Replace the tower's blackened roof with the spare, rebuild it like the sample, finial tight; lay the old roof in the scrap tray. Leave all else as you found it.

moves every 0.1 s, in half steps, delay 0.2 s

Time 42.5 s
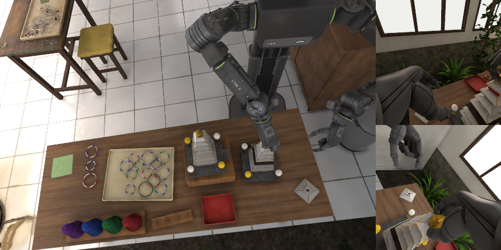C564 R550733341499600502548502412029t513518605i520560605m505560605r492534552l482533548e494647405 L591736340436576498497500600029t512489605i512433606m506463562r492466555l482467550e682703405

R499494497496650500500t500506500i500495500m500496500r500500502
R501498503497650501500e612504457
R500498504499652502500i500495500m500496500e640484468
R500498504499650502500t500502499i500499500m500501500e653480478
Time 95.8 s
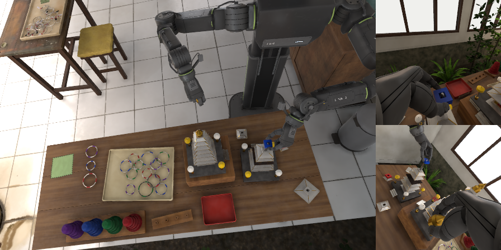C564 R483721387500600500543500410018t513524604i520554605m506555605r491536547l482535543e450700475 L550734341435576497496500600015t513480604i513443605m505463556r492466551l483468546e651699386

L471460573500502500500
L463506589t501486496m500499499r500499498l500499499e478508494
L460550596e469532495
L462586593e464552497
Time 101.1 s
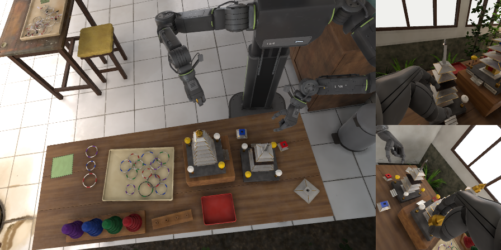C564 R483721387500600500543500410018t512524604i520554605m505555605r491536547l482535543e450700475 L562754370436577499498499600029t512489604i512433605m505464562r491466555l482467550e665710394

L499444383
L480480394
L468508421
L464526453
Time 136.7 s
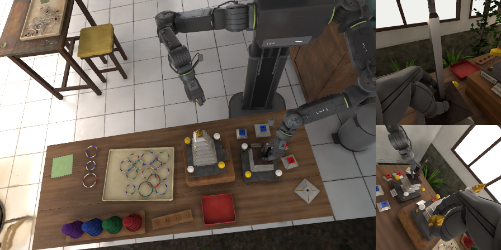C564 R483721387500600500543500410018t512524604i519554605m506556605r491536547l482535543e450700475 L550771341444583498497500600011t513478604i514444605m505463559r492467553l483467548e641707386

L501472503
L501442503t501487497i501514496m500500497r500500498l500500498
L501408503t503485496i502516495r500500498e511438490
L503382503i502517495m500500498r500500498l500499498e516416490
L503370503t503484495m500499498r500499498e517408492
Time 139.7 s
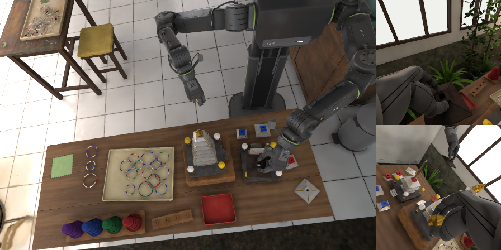C564 R483721387500600500543500410018t513524604i520554605m505555605r491536547l482535543e450700475 L536715315444583504507500600011t512477604i512444605m505462553r491464547l482465543e623679384

L514498504 B500496499
L517496506 B501496499
L519496507 B501495498
L520496505 B501495498
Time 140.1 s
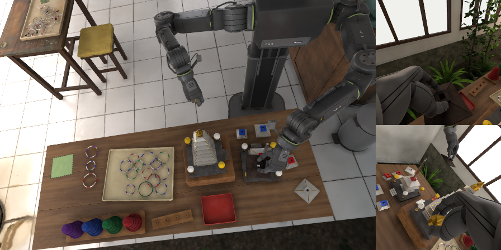C564 R481721387500600500543500410018t513524604i520554605m505555605r491536547l482535543e449700475 L536715314444583504508500600011t512477604i512444605m505462553r491464547l482465543e623679383

L522498506500498500500e515492500 B501494498
L522498506e517492501 B502494498
L526498505e518494499 B502494498
L526498505e522496501 B502493498
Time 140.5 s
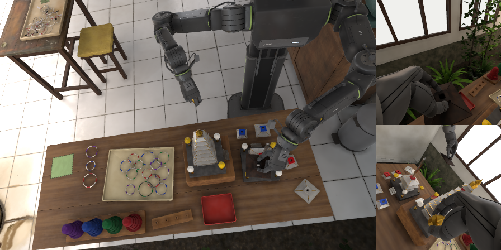C564 R479721387500600500542500409018t513524604i520554605m505555605r491536547l482535543e447700475 L536715315444583504508500600011t512477604i512444605m505462553r491464547l482465543e623679382

L531496505 B501492498
L532496508500498500500 B502492497
L532496508 B502492497
L534498507 B502491496
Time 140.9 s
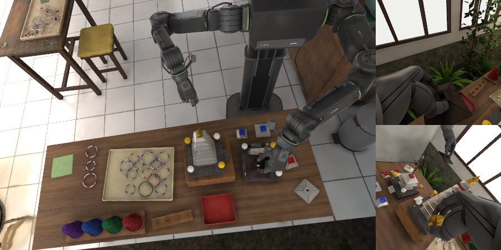C564 R475721387500600500542500409018t513524604i520554605m505555605r491536547l482535543e444700475 L536715314444583504508500600011t512477604i512444605m505462553r491464547l482465543e623678381

L537498506 B502490497
L537498506 B502490496
L536498508500498500500 B503490497
L541498508 B503489496
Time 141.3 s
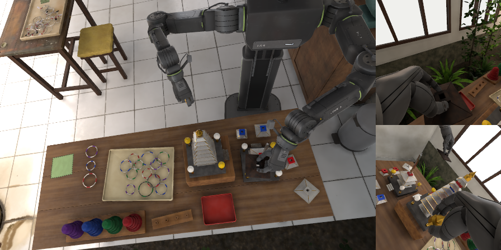C564 R471721388500600500541500409018t513524604i520554605m505555605r491536547l482535543e440700476 L535715315444583504508500600011t512477604i512444605m505462553r491464547l482465543e624677381

L542498508 B503488496
L543498507500498500500 B502488496
L543496507e534494507 B502488496
L547496508 B503488496
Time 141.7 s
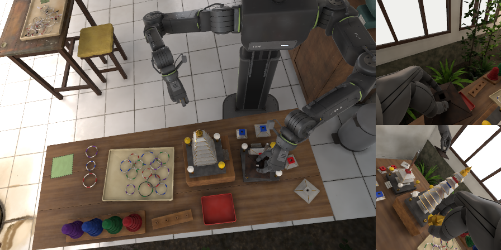C564 R466721388500600500540500408018t513524604i520554605m505555605r491536547l482535543e436700477 L535715314444583504508500600011t512477604i512444605m505462553r491464547l482465543e624677379

L549496509500498500500 B503487495
L549498507 B503487495
L549498507500498500500 B503486495
L551498508500498500500 B503486495
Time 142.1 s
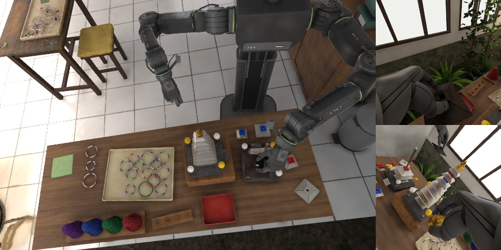C564 R459721388500600500539500408018t513524604i520554605m505555605r491536547l482535543e431700477 L535715315444583504508501600011t512477604i512444605m505462553r491464547l482465543e624676379

L553496509 B503485495
L553498509500498500500 B504485495
L556496508e542496515 B504485495
L556498508502496501500 B504485495
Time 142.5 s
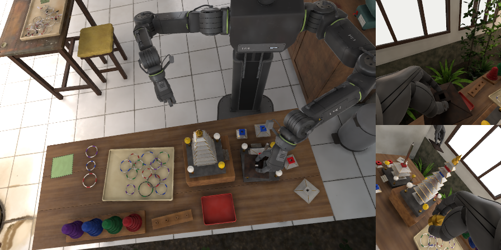C564 R452721389500600500537500407018t513524604i520554605m505555605r491536547l482535543e425700478 L534715315444583504509501600011t512477604i512444605m505462553r491464547l482465543e624676379

L558498509 B503484495
L559498510 B504484495
L558498509500498500500 B504484494
L558498509 B504484494
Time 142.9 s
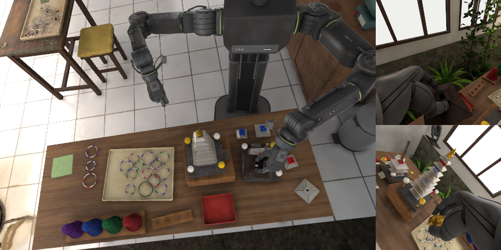C564 R445721389500600500536500407018t513524604i520554605m505555605r491536547l482535543e418700479 L534715314444583504508500600011t512477604i512444605m505462553r491464547l482465543e624676379

L560500508500496500500 B503483494
L562498509 B504483494
L563496511e544498525 B504483494
L561496511500498500500 B504483494
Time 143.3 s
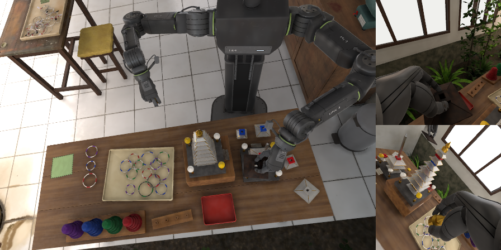C564 R436721390500600500535500406018t513524604i520554605m505555605r491536547l482535543e412700480 L534715314444583505509500600011t512477604i512444605m505462553r491464547l482465543e623677380

L563498507 B504482494
L564498510500496500500 B504482494
L564498510 B504482494
Rt499512497 L564498510500496500500 B504482494
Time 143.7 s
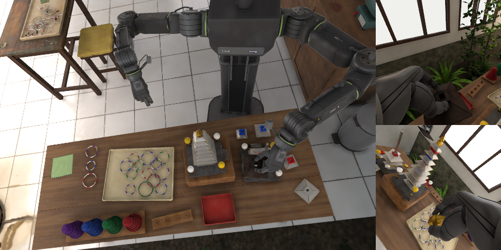C564 R428721391500600500533500406018t513524604i520554605m505555605r491536547l482535543e405700482 L533715315444583505509500600011t512477604i512444605m505462553r491464547l482465543e621677382

L567498509 B504482494
L567498509500498500500 B504482494
L566498510500498500500e537502530 B504482494
L564498510500496500500e538500533 B504481494
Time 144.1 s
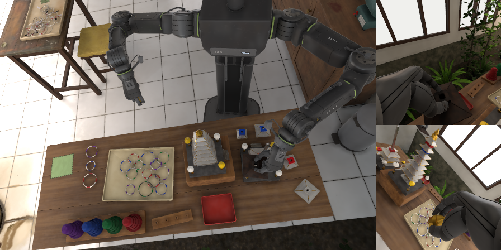C564 R420721392500600500531500405018t512524604i520554605m505555605r491536547l482535543e397700483 L533715315444583505509500600011t512477604i512444605m505462553r491464547l482465543e619678384

Rt502512496i499495499 L565498508 B504481493
L564498510 B504482493
L564496510500498500500 B504482494
L567498509500496500500 B504482494
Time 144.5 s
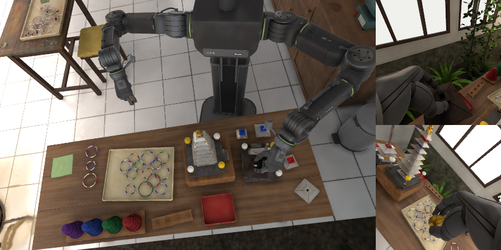C564 R410721394500600500530500404018t511524604i520554605m505555605r491536547l482535543e390700485 L533715314444583505509500600011t512477604i512444605m505462553r491464547l482465543e616678387

L568498509 B505481494
L566498510 B505482493
L564498510500498500500 B504482494
L563498507500498500500 B504482494
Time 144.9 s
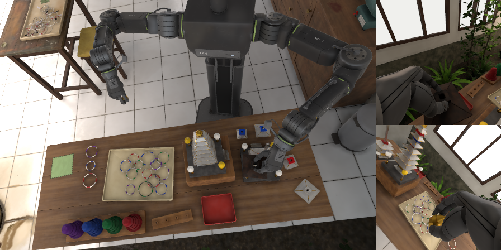C564 R401721395500600500528500404018t512524604i520554605m505555605r491536547l482535543e382700487 L533715314444583505509501600011t512477604i512444605m505462553r491464547l482465543e613680390

L566498510500496500500 B504481494
L564496510 B504482493
L562498509 B504482494
L563498507500498500500 B504482494
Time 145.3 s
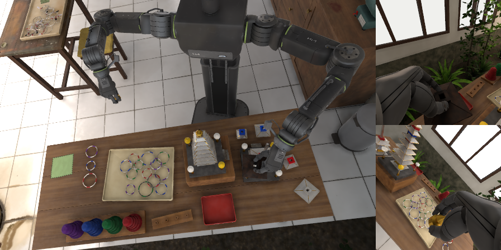C564 R392721397500600500526500403018t512524604i520554605m505555605r491536547l482535543e375700489 L533715314444583505509500600011t512477604i512444605m505462553r491464547l482465543e609682393

L565498508500496500500 B504482494
L562498509 B504483494
L562498509500496500500 B504483494
L562498509 B504483494
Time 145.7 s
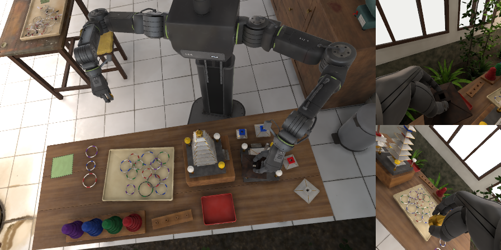C564 R384721398500600500525500403018t512524604i520554605m505555605r491536547l482535543e368700491 L532715314444583505510500600011t512477604i512444605m505462553r491464547l482465543e604683396

L560498508 B504483494
L558498507500498500500 B504483494
L558498507 B504483494
L558498509500496500500 B504484494
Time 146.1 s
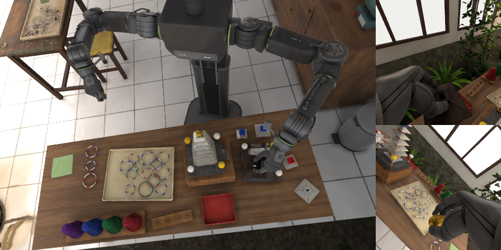C564 R376721400500600500523500403018t512524604i520554605m505555605r491536547l482535543e361700493 L532715314444583505509500600011t512477604i512444605m505462553r491464547l482465543e599685399

L558496509 B503484495
L556498508 B503484495
L556498508500498500500 B503484495
L551498508 B504485495
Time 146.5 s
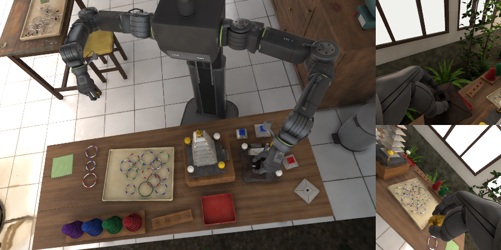C564 R366721402500600500521500402018t512524604i520554605m505555605r491536547l482535543e354700495 L532715314444583505510500600011t512477604i512444605m505462553r491464547l482465543e594686402

L552498506500496500500 B504485495
L550498506 B504486495
L552498506 B503486495
L549496507 B503486495
